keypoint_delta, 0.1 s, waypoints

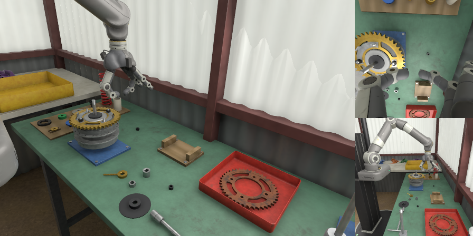R -202 322 845, 0 100 -1, 66 0 75, 21, tips 0 -23 158, 30 123 159, 0 21 160, -30 125 157. Base. Camera 1243, 2 44 90, 100 -5 0

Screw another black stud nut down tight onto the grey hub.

R543572545490499524508499476t500501500i500502499m500500500r500499501 B500500500
